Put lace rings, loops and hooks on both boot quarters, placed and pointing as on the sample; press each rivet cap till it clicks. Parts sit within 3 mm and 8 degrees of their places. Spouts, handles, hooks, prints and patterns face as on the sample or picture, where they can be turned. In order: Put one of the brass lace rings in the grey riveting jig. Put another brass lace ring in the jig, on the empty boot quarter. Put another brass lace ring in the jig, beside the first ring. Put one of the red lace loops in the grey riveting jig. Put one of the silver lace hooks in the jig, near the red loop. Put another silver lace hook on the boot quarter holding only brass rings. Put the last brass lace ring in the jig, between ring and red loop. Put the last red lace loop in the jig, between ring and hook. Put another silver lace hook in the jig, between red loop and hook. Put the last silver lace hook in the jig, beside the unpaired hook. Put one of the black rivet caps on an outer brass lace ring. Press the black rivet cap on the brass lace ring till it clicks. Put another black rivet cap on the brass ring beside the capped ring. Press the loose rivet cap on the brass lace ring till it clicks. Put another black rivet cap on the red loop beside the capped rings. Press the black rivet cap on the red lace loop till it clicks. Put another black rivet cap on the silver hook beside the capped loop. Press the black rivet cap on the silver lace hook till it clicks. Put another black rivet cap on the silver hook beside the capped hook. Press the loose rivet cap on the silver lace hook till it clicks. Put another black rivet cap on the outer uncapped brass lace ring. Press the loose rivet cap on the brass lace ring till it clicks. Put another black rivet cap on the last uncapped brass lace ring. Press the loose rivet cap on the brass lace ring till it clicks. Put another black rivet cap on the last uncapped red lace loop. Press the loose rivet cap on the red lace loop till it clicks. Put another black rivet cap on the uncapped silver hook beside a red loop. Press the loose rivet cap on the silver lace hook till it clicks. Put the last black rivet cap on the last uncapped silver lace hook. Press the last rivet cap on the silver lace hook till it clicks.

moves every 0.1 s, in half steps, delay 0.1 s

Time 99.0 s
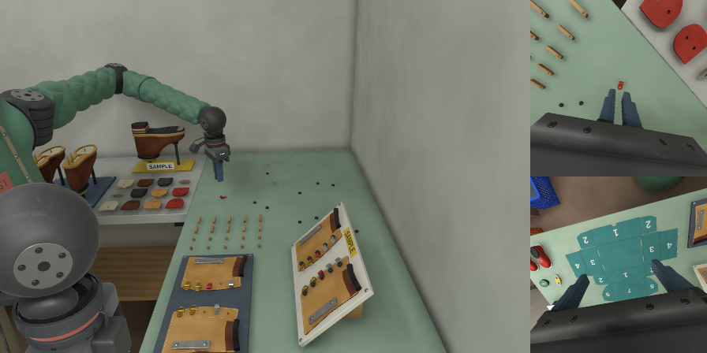C525 R452598313500600500500500600110e339539257 L448658574500600500451500587013e346578644

L498550503
L498532499
L496520500
L498508499
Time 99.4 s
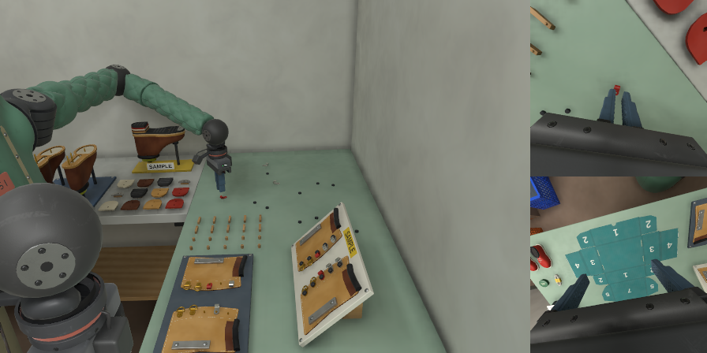C525 R452598313500600500500500600110e339539257 L448669575499600500451500587013e347580643

L498504499
hold
L499500502
hold
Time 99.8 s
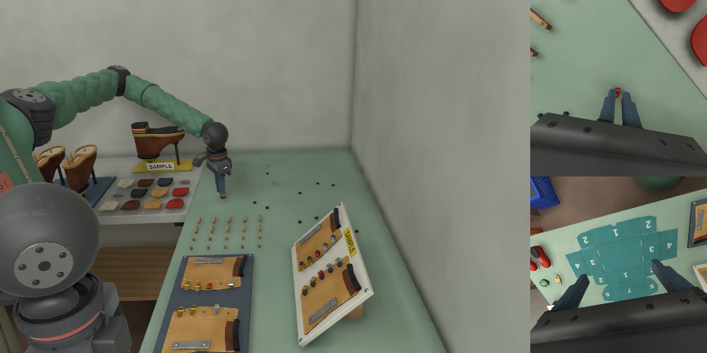C525 R452598313500600500500500600110e339539257 L448671575500600500451500587013e348581643

hold
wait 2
L498496499
L499496497
L499498497
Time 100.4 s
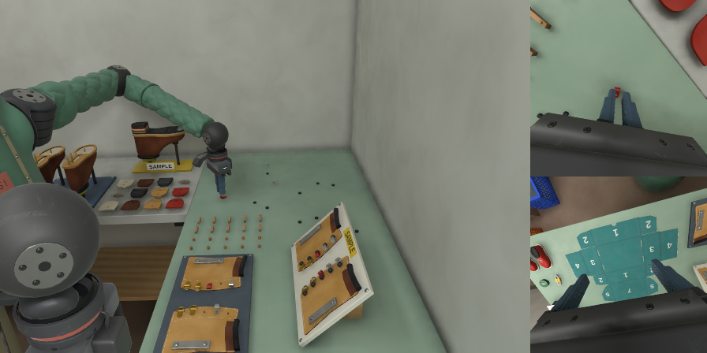C525 R452598313500600500500500600110e339539257 L448671575500600500451500587013e348581643

hold
hold
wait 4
L498504499500500500504
L497512498500502500500
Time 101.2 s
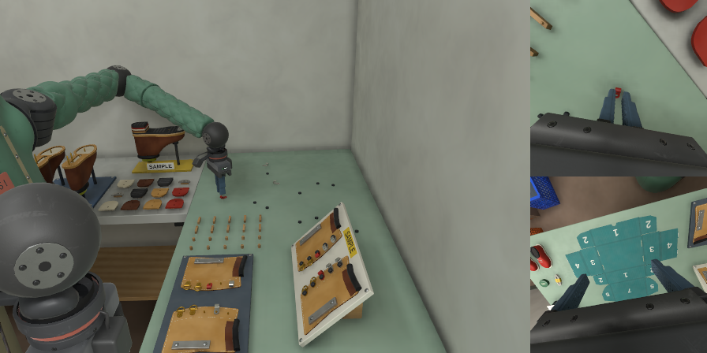C525 R452598313500600500500500600110e339539257 L448671575500600500451500587013e348581643

L497516498
L498514499
L500510500
L500506500
